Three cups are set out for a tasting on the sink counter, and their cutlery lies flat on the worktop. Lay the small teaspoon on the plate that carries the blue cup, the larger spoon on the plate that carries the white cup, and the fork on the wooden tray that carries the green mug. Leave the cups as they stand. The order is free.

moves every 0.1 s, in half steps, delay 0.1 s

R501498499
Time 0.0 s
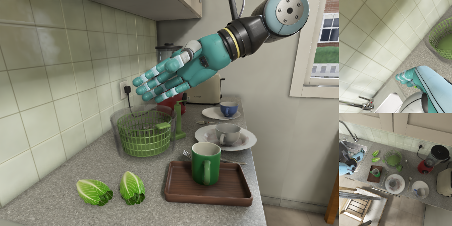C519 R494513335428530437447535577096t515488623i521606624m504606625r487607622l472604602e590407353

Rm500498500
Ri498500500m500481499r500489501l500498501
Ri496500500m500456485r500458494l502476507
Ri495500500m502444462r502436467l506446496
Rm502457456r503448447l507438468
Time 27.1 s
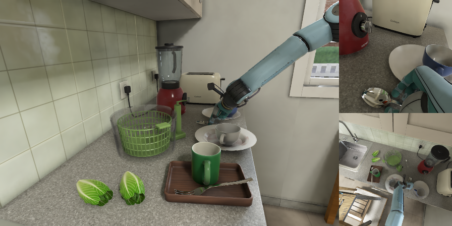C519 R547589470456589512526500596010t515529624i515564625m506543574r490540566l478539559e638486419

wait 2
Rt500504500i500497500
Rt500506500i500495500
hold
Rt500505500i501495500
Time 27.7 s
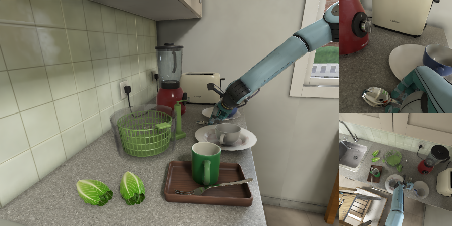C519 R547589470456589512526500596004t515533624i515561626m506543574r490540566l478539559e638486419

Rt500504500i501495500
Rt500504500i501495500
Rt500505500i500495500
Rt500505500i500495500
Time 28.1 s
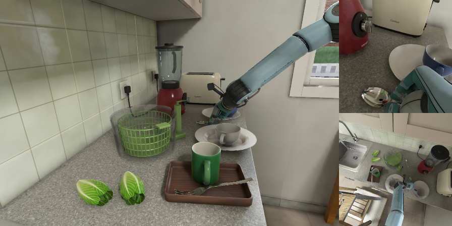C519 R547589470456589512526500596000t515537625i516556626m506543574r490540566l478539559e638486419

Rt500502499i500497499
Rt501503498i501495498m500500498r500500498l501500499
R501494499t500503498i501495497m500500497r500500497l501500498
R501490499i500499499m500500497l500500497
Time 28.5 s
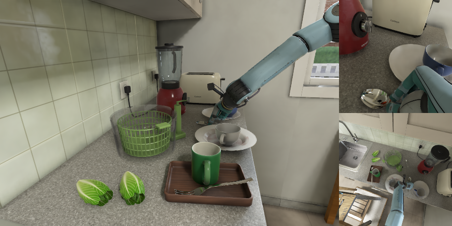C519 R547589470456589512526500596000t515537625i516552626m506543573r490540565l479539559e638486419

R500480497m500500497r500500498
R500470497t500505499i500498499r500501498
R500458494l500500499
R498448493m500500499
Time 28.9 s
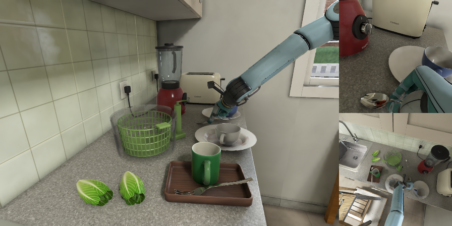C519 R547586470456589512526500596000t515540624i517553625m506544570r490541562l478539556e638485419

R498448490
R498456490
R498468493
hold
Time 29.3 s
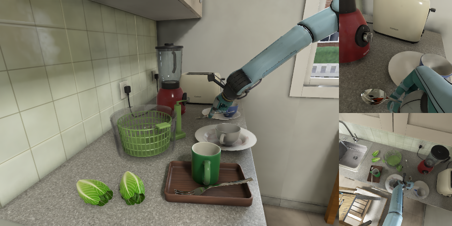C519 R546579468456589512526500596000t515541624i517553625m506544569r490541561l478539556e639480416

hold
hold
hold
R501488496
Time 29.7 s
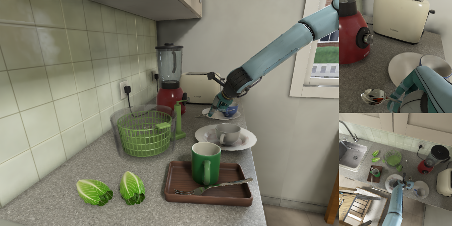C519 R546578468456589512526500596000t515541624i517553625m506544569r490541561l478539556e639478416

R503480491
R504466479496502502500
R505458463490504502500
R506458445482506505500e524464484
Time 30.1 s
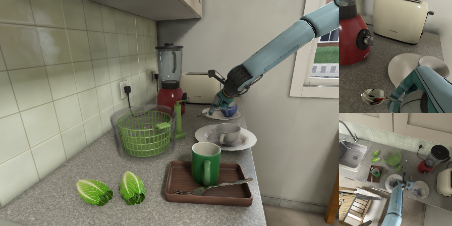C519 R546575467456589511527501596000t515541624i517553625m506544569r490541561l478539556e640476415

R508466428472508506500e529468486
R510482413465510508500
R510494405459512508500
R509514406462512508500
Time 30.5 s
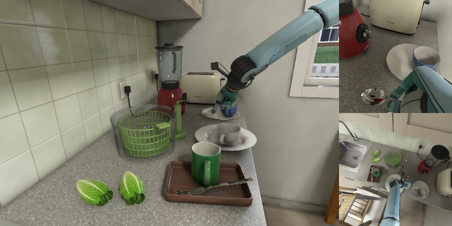C519 R548570455453588500531516594000t515541624i517553625m506544569r490541561l478539556e644471412

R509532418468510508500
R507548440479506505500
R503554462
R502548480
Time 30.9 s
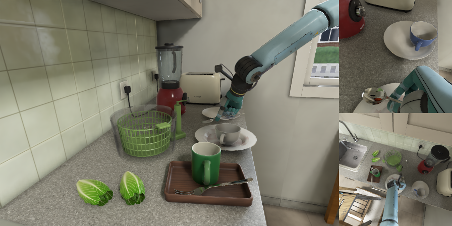C519 R549576443450586488535532588000t515541624i517553625m506544569r490541561l478539556e647471413

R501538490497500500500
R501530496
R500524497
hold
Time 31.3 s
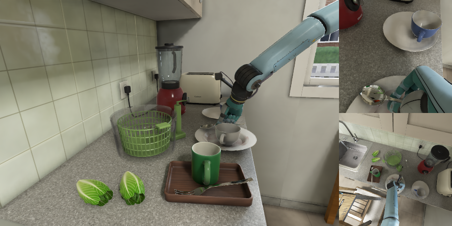C519 R549582441450585487535534587000t515541624i517552625m506544569r490541561l478539556e645475415

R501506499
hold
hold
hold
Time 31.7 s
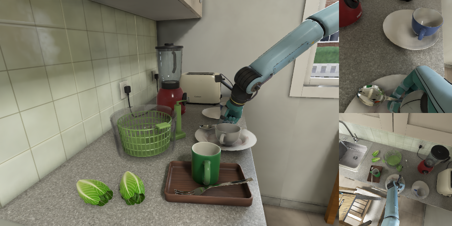C519 R549584441450585487535534587000t514541624i517553625m506544569r490541561l478539556e645476415

hold
Rt501500500i500500499m500500501r500500501l501500501
Rt500495500i499505500m500500502r500499503l501500502
Rt501491501i499509501m500500505r500498503l500500502
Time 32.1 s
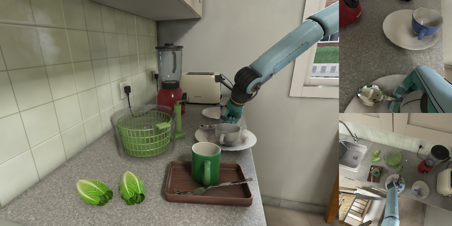C519 R549584441450585487535534587000t515541624i516553625m506544569r490541562l479539556e645476415

Ri499508501m500499503r500499503l500500502
Rm500500502l500500502
Rt500498500m500500501
Rr500500501
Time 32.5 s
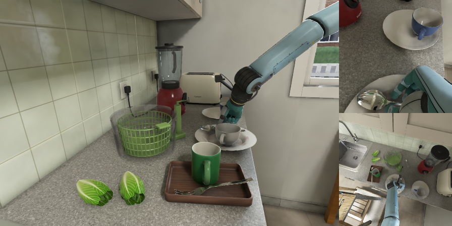C519 R549584441450585487535534587005t515532625i516561626m506543573r491540565l479539559e645476415

hold
hold
hold
R501490501t500498500i500502500
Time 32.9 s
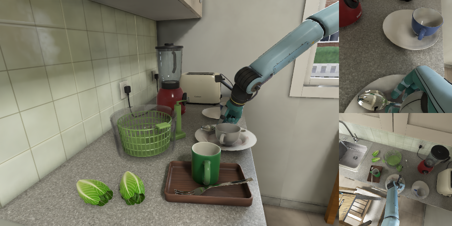C519 R549584441450585487535534587006t515532624i516562626m506543574r491540566l479539559e645476415

R503480503
R503464508501500501500
R503452511504500501500
R495454509511498505500
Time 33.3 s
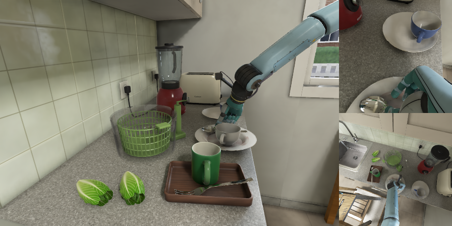C519 R549581442449585487535534587008t515530624i516563626m506543574r491540566l479539559e646475415

R483464506520494511500
R470482502524484515500
R459494503527476518500e496516510
R449504504526468519500e501532520
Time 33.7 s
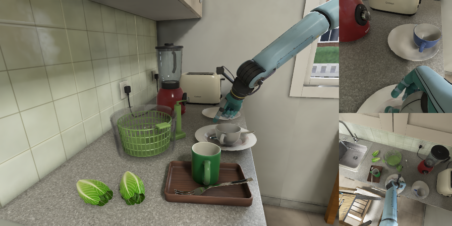C519 R546575444445583493529527592008t515530624i516563626m506543574r491540566l479539559e646471413

R444506507523464519500e502546527
R440506514520460516500
R437502520517458517500
R436502527516456515500
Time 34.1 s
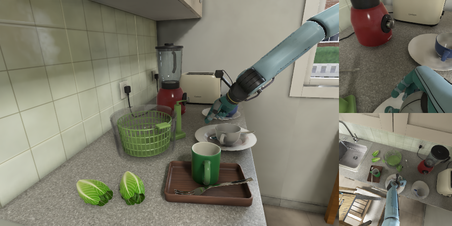C519 R537576446439579492508517598008t515530624i516563626m506543574r491540566l479539559e646477416

R433500533515456514500
R426502537513456512500
R418502540513454510500
R408504542512454508500
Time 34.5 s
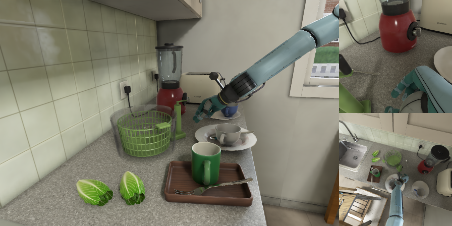C519 R526577450437575482483509598008t515530624i516563626m506543574r491540566l479539559e645484420

R395504544510454510500
R385504551509458511500
R380502557507464513500
R383500557506470508500
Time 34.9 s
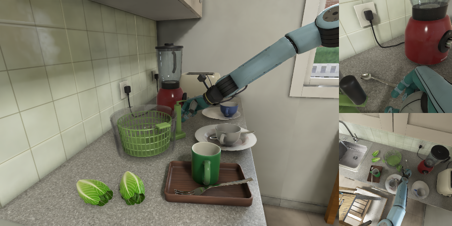C519 R509578458439573470460503591008t515530624i516563626m506543574r491540566l479539559e632490419

R391500551506474506500
R406498541506480500500
R422500530504484496500
R440498520503488494500
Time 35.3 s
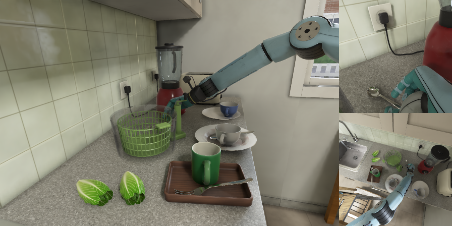C519 R493580466442573463447500585008t515530624i516563626m506543574r491540566l479539559e609499411

R456498511
R476496505501496499500
hold
hold
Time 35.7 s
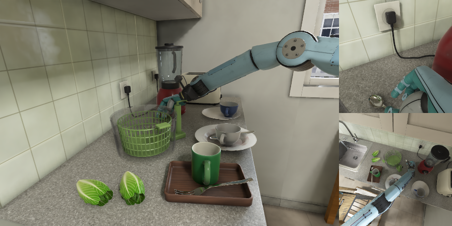C519 R486580468445574461443501582008t515530624i516563626m506543574r491540566l479539559e598508406

R500498497
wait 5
R504496498
hold
hold
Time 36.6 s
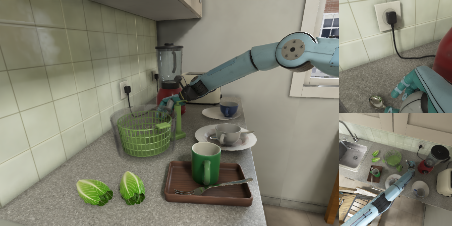C519 R486580468445574462443501582008t515530624i516563626m506543574r491540566l479539559e597509406

hold
hold
R496502496
R491508492
R484522485500498500500
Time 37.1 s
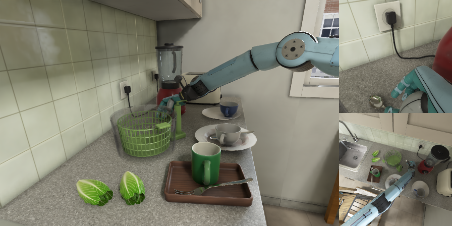C519 R486580468445574462443501582008t515530624i516563626m506543574r491540566l479539559e598509406

R480532481
R480538481
R485538486
R491532492
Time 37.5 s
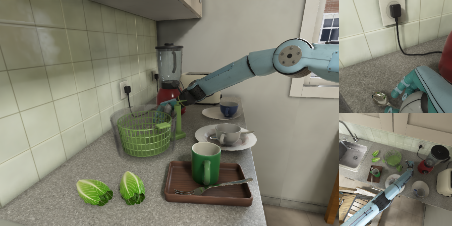C519 R483586465446574461442501582008t515530624i516563626m506543574r491540566l479539559e595513405

R497524494
R500514497
hold
hold
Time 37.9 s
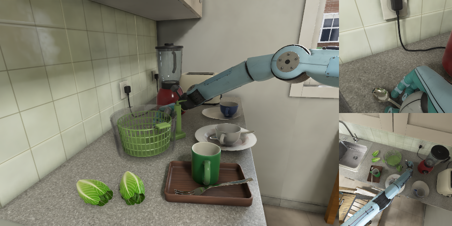C519 R482590465446574461442501582008t515530624i516563626m506543574r491540566l479539559e594518404

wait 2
Rt500504500i500496500
Rt500506500i500494500
hold
Rt500505500i501494500
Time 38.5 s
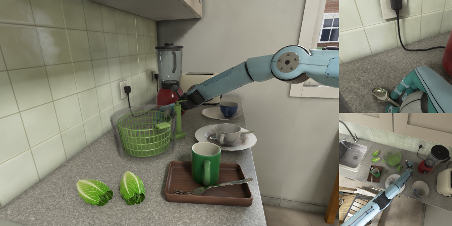C519 R482590465445574461443501582002t515534625i516559626m506543574r491540566l479539559e594518404

Rt500505500i501494500
Rt500505500i501494500
Rt499505500i500495499
Rt500503499
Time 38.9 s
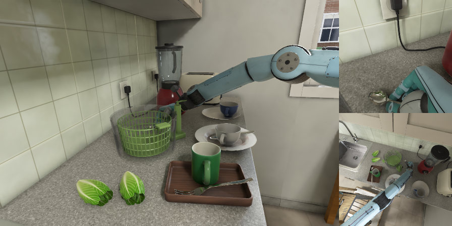C519 R482590465445574461443501582000t516538625i516554626m506543574r491540566l479539559e594518404

Ri501496498m500500498r500501498l500500499
Rt500503498m500500497l500500498
R500494497r500500498
R500488497t500503499i500497500m500500498r499500498l500500498
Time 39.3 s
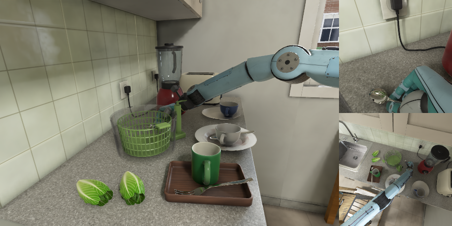C519 R482590465445574461443501582000t515539624i517552625m506543572r491541564l479539558e594518404

R501478499
R506466500
R511456503
R520448508t500504499
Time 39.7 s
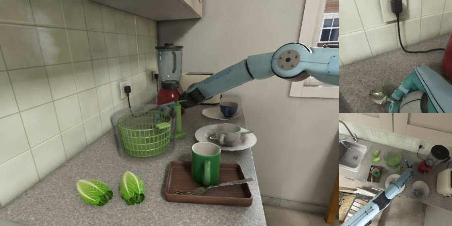C519 R482587465445574461443501582000t515539624i517551626m506543571r490540563l478539557e594516404

R523450511
R523456511
R516470507
hold
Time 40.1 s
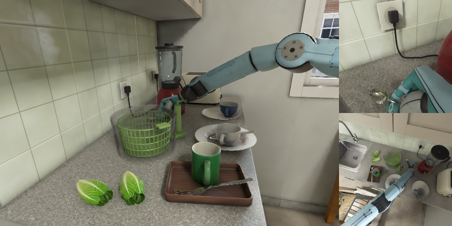C519 R485580467445574461443501582000t515539624i517551626m506543571r490540563l478539557e597510405

hold
hold
hold
R507490501
R514484505
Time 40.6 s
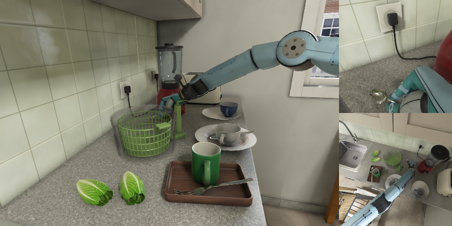C519 R486579467445574461443501582000t515539624i517551626m506543571r490540563l478539557e598508406

R529480513500502497500
R542480523500504497500
R560484532500508494500e526462511
R578490543498510493500e531462513
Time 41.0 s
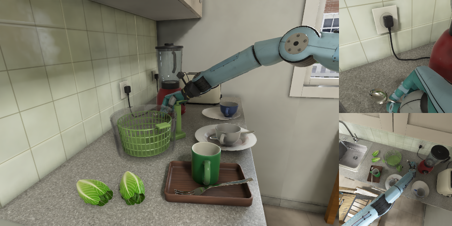C519 R490576470446575462444501583000t515539624i517551626m506543571r490540563l478539557e600505406

R593494553497512492500e540462516
R608496564497514492500e547464520
R615494568495514490500
R619490572495516490500
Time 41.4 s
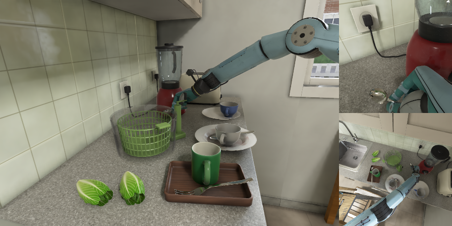C519 R504576479446577464449505586000t515539624i517551626m506543571r490540563l478539557e606499409

R618490576497514489500
R617490580497514489500
R614494583497514489500
R614496586497514489500
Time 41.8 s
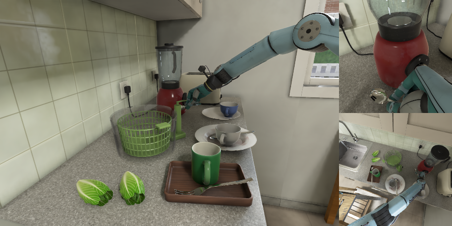C519 R523575492448579467457509590000t515539624i517551626m506543571r490540563l478539557e613495412

R614498583497516489500
R617496580497516489500
R617494572497518489500
R618494562497518489500
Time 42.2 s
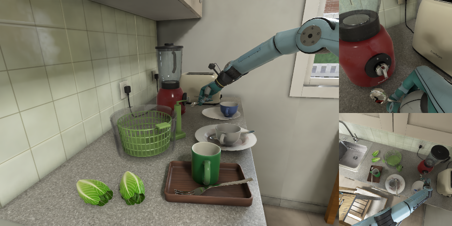C519 R541575505450581470465514593000t515539624i517551626m506543571r490540563l478539557e618498416

R605506549495516490500
R589520537497514492500
R561534522497510494500
R539540512
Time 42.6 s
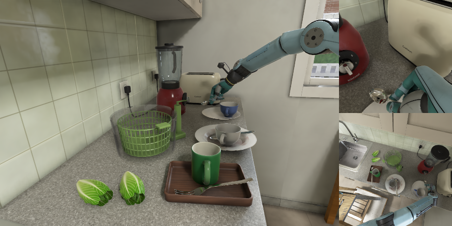C519 R557577514452583472474517595000t515539624i517551626m506543571r490540563l478539557e624498419

R521538504501504499500
R508532500
R503524497
R500518497
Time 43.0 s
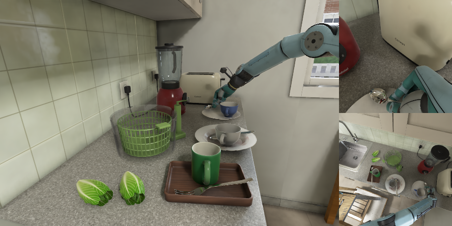C519 R560583515452584473477517596000t515539624i517551626m506543571r490540563l478539557e626501420

R500512497500500500500
hold
hold
hold
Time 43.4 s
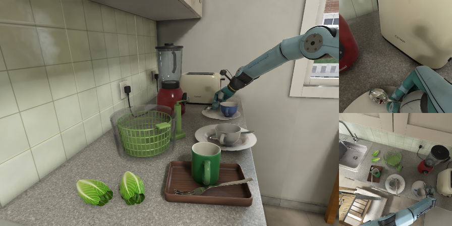C519 R560585515452584473477517596000t515539624i517551626m506543571r490540563l478539557e626502420

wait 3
R500496497
hold
hold
R500496497500504500500
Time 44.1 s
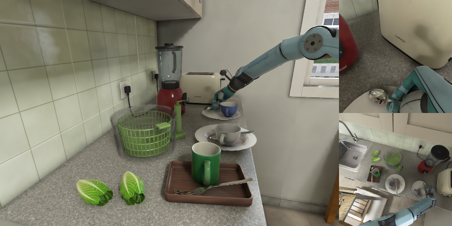C519 R560586515452584473477517596000t515539624i517551626m506543571r490540563l478539557e626502420

R498496496500508500500
R500496494500514500500
R500498494500520500500
R500498492500524500500
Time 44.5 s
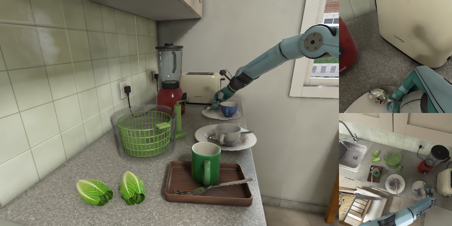C519 R560585515451584475480517596000t515539624i517551626m506543571r490540563l478539557e625501420

R501496493500526500500
R501496493500522500500
R500496494500516500500
R500496497500510500500
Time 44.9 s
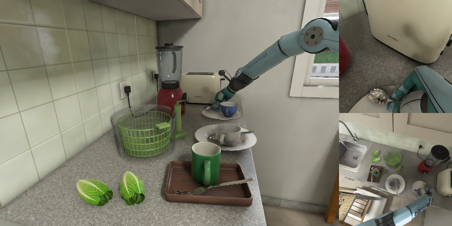C519 R560586514448584481493518598000t515539624i517551626m506543571r490540563l478539557e622496417

hold
R500498497
hold
hold
